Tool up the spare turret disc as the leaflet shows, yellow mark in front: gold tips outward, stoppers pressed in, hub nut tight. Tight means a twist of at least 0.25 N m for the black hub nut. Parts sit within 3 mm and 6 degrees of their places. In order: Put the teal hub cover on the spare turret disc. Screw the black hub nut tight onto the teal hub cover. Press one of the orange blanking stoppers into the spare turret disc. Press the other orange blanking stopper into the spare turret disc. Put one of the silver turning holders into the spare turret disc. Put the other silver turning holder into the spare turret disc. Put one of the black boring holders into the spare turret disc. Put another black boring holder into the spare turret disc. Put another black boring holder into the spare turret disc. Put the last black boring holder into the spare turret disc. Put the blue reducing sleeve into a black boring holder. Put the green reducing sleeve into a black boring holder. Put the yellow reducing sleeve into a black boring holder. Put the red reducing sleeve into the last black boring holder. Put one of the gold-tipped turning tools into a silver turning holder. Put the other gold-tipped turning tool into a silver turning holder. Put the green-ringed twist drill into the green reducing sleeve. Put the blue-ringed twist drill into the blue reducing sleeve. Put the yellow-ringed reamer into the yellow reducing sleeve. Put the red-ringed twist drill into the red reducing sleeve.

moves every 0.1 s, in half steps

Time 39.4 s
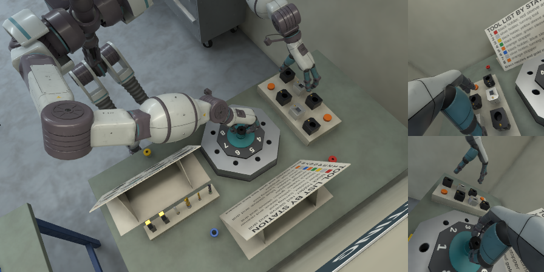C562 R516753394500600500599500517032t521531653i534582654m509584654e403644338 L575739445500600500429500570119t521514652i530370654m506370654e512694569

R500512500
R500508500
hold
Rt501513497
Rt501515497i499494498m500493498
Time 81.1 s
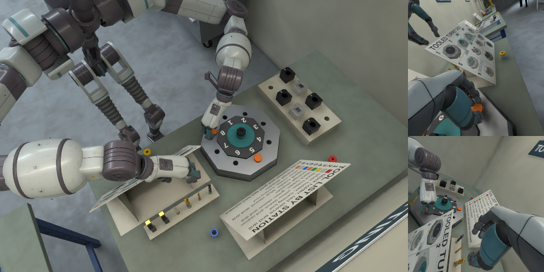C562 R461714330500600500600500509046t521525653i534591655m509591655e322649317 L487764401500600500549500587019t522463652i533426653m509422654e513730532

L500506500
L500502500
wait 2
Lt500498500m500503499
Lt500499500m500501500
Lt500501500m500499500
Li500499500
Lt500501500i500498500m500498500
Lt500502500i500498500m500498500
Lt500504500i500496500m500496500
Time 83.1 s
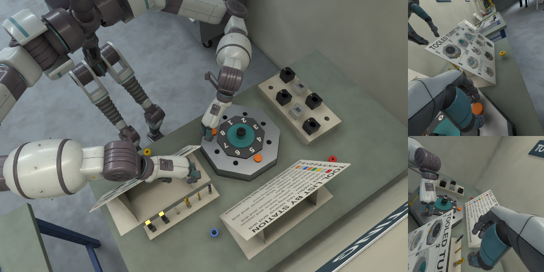C562 R461714330500600500600500509046t521525653i534591655m509591655e322649317 L487765401500600500549500587040t522472654i533412655m509412654e513730532

L503508501
L503508501
hold
hold
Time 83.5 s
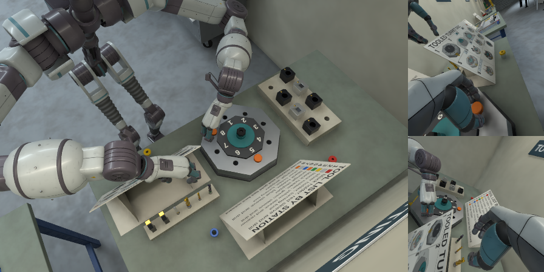C562 R461714330500600500600500509046t521525653i534591655m509591655e322649317 L487766401500600500549500587040t522472654i533412655m509412654e512731533

hold
Lt500495500i500504500m500503500
Lt500493500i500505500m500505500
Li500505500
Lt500495500i500505500m500505500
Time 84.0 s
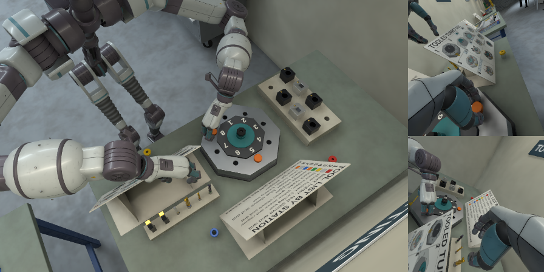C562 R461714330500600500600500509046t521525653i534591655m509591655e322649317 L487766401500600500549500587030t522467654i533418655m509417654e512731533

Lt500500499i500505500m500505500
Li500505500m500501500
Lt500494498i500501499m500501499
Lt501488498i499502499m500502499
hold
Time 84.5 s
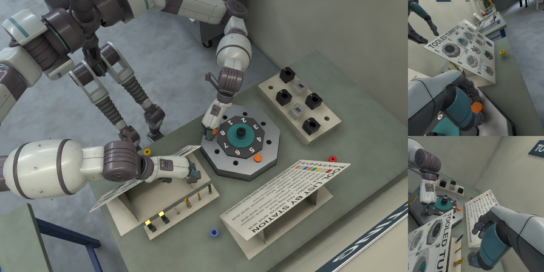C562 R461714330500600500600500509046t521525653i534591655m509591655e322649317 L487766401500600500549500587027t522466653i534420654m509418654e512731533

hold
L499498498t500491498i500504499m499503499
L499496498
Lm500504499
L499496498t501490498i499504499
Lt501488497i499505498m500505498
hold
Lt501491498i499504499m500504499
Lt500497499i500501500m500501500
Lt500501500i500499500m500499500
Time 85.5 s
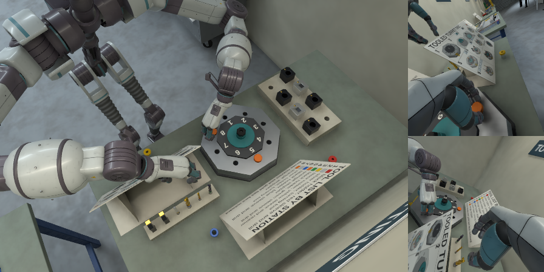C562 R461714330500600500600500509046t521525653i534591655m509591655e322649317 L487765401500600500549500587026t522466653i534420654m509418655e512731533

Li500499500m500499500
Li500498500m500498500
Lt500501500
Lt500503500i500496500m500497500
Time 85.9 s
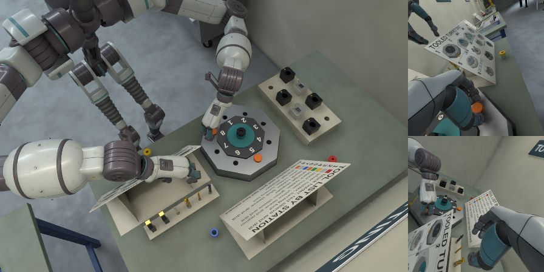C562 R461714330500600500600500509046t521525653i534591655m509591655e322649317 L487765401500600500549500587031t521468653i534418654m509416655e512731532

Lt500506500i500494500m500495500
Lt500504500m500496500
hold
hold
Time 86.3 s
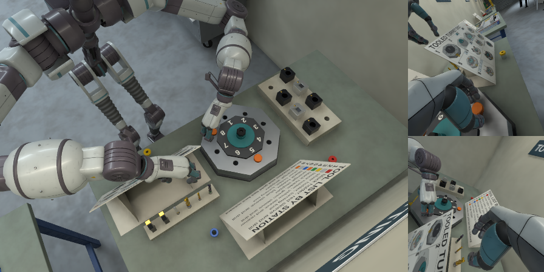C562 R461714330500600500600500509046t521525653i534591655m509591655e322649317 L487765401500600500549500587040t521472653i534412654m509412655e512731532

L501484502i500499500m500499500
L501466502t500504500i500496500m500496500
L509442503500496500500t500508500i500492500m500492500e516470499
L522428507500492500500t500510500i500490500m500491500
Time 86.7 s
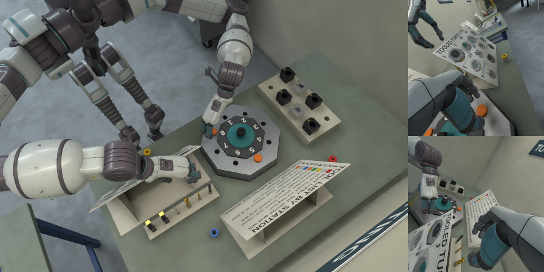C562 R461714330500600500600500509046t521525653i534591655m509591655e322649317 L489756402500600500547500588051t521478653i534406654m509406655e514728532

L546430510500486500500
L566446516501478502500i500497500
L584468521501472502500
L596486525500468500500
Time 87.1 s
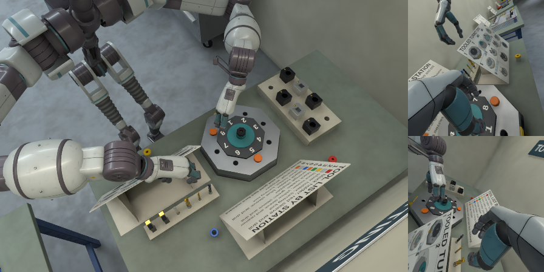C562 R461714330500600500600500509046t521525653i534591655m509591655e322649317 L503746405499600500532500595061t521483653i534401654m509402655e517720537

L600500524500466500500
L602502523499466498500
L600506524500466500500
L602504526500466500500
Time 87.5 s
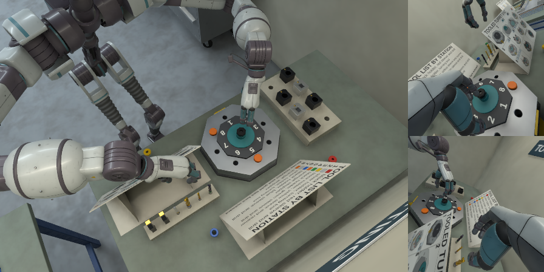C562 R461714330500600500600500509046t521525653i534591655m509591655e322649317 L525747410499600500507500600061t521483653i534401654m509402655e516717545

L602504526501466497500
L600504524501466497500
L600504524501466497500e501484516
L603506525501464497500
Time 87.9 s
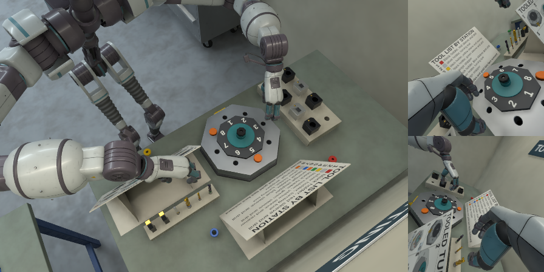C562 R461714330500600500600500509046t521525653i534591655m509591655e322649317 L547748416499600500481499598061t521483653i534401654m509402655e516714549

L603504525499464498500
L600504524499466498500
L598506523501468497500
L594508521501468497500
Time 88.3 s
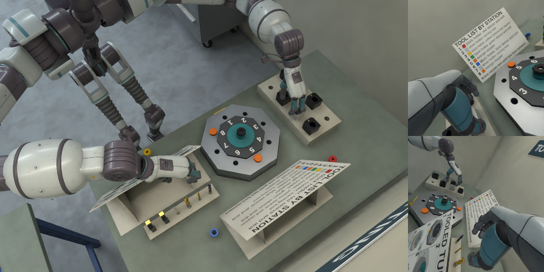C562 R461714330500600500600500509046t521525653i534591655m509591655e322649317 L568749421499600500457499591061t521483653i534401654m509402655e516712549

L576520516499474498500
L554532512499482498500
L529538507501490497500
L511532502
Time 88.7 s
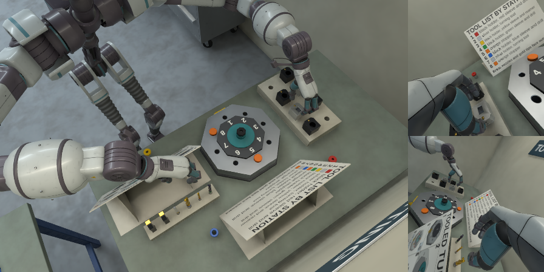C562 R461714330500600500600500509046t521525653i534591655m509591655e322649317 L579755424499600500447500585061t521483653i534401654m509402655e516714548

L502520499502498499500
hold
hold
hold
hold
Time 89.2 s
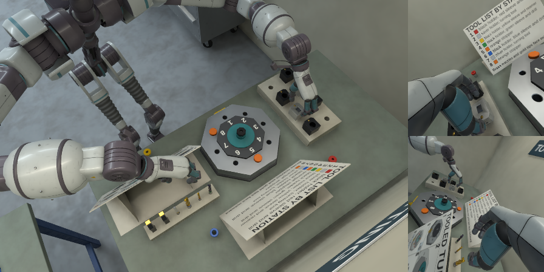C562 R461714330500600500600500509046t521525653i534591655m509591655e322649317 L579757424500600500446499584061t521483653i534401654m509402655e516715547

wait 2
L501508497499502498500
L501518497
L500528500
L500532500e497504502
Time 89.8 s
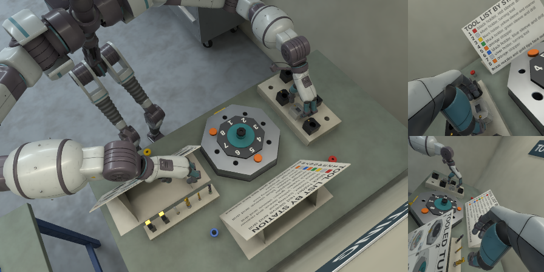C562 R461714330500600500600500509046t521525653i534591655m509591655e322649317 L579760423500600500447500585061t521483653i534401654m509402655e515716547

L500526500
L500516500
L500510500
Lm500499500
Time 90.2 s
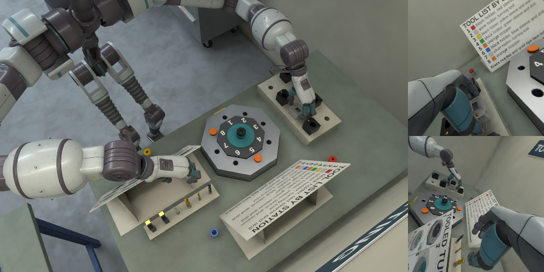C562 R461714330500600500600500509046t521525653i534591655m509591655e322649317 L579764423501600500447501585061t521483653i534401654m509402654e515717548

hold
Lm500498500
Lt500497500i500502500m500501500
Lt500495500i500505500m500504500
Lt500495500
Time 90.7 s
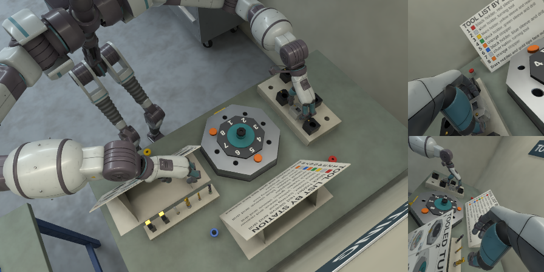C562 R461714330500600500600500509046t521525653i534591655m509591655e322649317 L579764423501600500447501585056t521481653i534404654m509404654e515717548

Lt500495500i500505500m500504500
Lt500501500i500505500m500504500
Lt500500499i500499500m500499500
Lt501489498i499504499m500504499
Lt502477496i499509499m500509498
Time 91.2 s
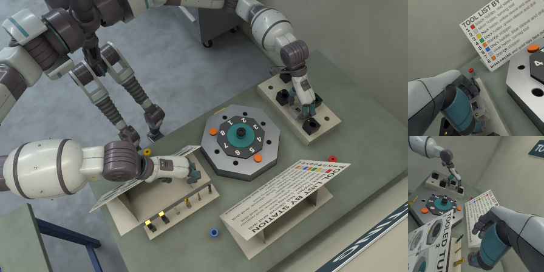C562 R461714330500600500600500509046t521525653i534591655m509591655e322649317 L579764423500600500447500585052t521479653i534407654m509407654e515717547

L500498500t502470493i499514497m499514496
Lt502471494
Lt502470493i499515497m499515496
hold
L502496499
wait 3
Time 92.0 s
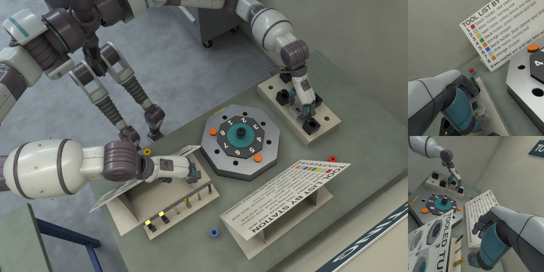C562 R461714330500600500600500509046t521525653i534591655m509591655e322649317 L579764423500600500447500585049t521477653i534408654m509408654e515717547

L500480500
L500462500
L500442500
L496430501500502500500
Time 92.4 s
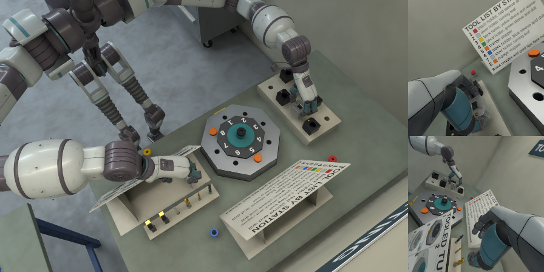C562 R461714330500600500600500509046t521525653i534591655m509591655e322649317 L579757423500600500447500585049t521477653i534408654m509408654e516715547

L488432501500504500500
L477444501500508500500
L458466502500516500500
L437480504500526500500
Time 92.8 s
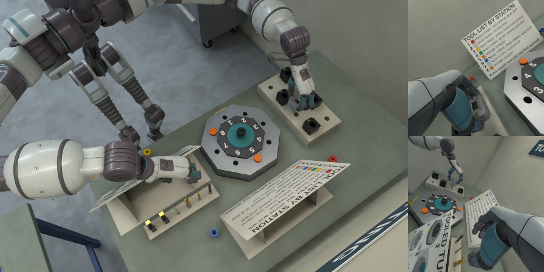C562 R461714330500600500600500509046t521525653i534591655m509591655e322649317 L573748423501600500455500589049t521477653i534408654m509408654e516712549

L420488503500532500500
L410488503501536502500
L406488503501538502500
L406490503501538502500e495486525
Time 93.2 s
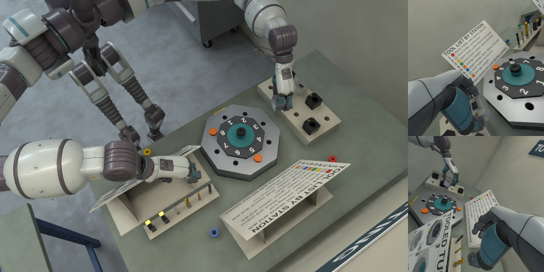C562 R461714330500600500600500509046t521525653i534591655m509591655e322649317 L554746424501600500480500598049t521477653i534408654m509408654e515710555

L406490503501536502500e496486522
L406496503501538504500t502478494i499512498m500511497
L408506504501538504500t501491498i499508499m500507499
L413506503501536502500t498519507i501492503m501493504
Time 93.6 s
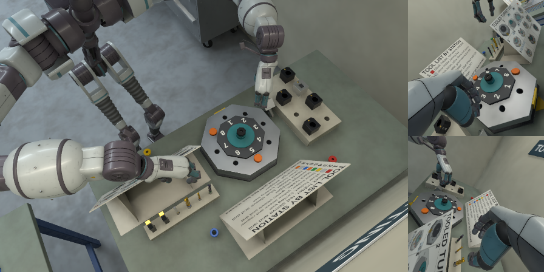C562 R461714330500600500600500509046t521525653i534591655m509591655e322649317 L534745425501600500507500600000t524445646i532427651m508426650e514708558

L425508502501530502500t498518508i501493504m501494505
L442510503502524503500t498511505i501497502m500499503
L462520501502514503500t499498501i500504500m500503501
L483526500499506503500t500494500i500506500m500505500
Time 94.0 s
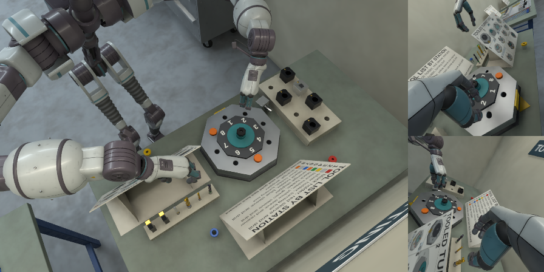C562 R461714330500600500600500509046t521525653i534591655m509591655e322649317 L523747425501600500522500598017t521459653i533422654m509422654e513709559

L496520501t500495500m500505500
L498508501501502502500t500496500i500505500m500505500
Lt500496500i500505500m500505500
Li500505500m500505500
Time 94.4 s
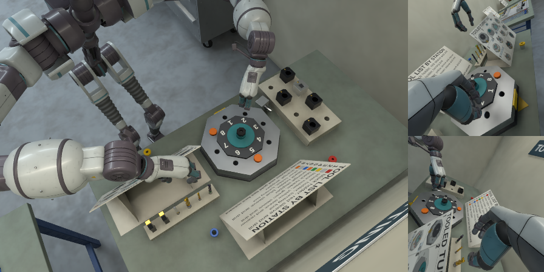C562 R461714330500600500600500509046t521525653i534591655m509591655e322649317 L523749425500600500523500597005t522454653i533428655m509429655e513710559

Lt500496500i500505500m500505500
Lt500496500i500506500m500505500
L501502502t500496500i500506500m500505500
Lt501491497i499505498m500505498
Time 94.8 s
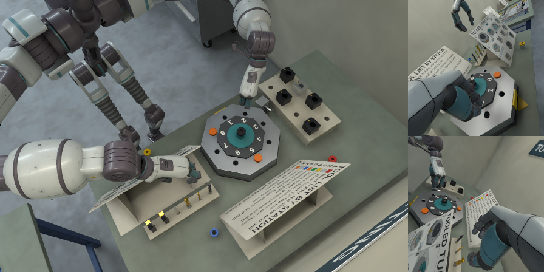C562 R461714330500600500600500509046t521525653i534591655m509591655e322649317 L523749425500600500523500597000t522449653i534435655m509435655e513710559

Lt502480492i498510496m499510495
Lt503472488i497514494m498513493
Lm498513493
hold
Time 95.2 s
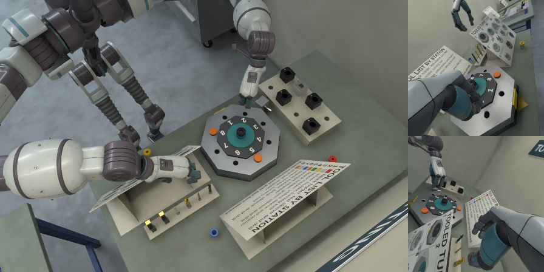C562 R461714330500600500600500509046t521525653i534591655m509591655e322649317 L523749425500600500523500597000t522445652i534436654m508438653e513710559

hold
hold
Lt503476489
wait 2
L505504504500494500500t502481492i497509496m500507496
L510506508499486498500t501502499i499493500m501491500
L516508513497478499500t500526502i500475501m501475502
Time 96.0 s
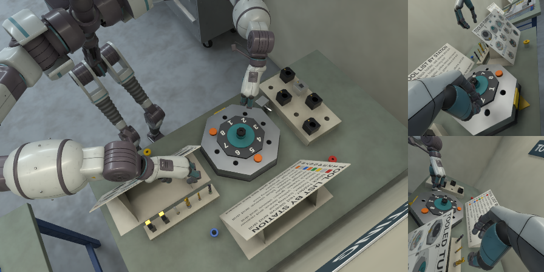C562 R461714330500600500600500509046t521525653i534591655m509591655e322649317 L525750426500600500516500599000t522446651i534432654m508433653e512709561

L521512517497470499500t500530502i501474501m501470501
L523516520499464498500t499530502i499482500m501476501
L526516521499462498500t499516500i499488499m500488500
L527516523497462499500
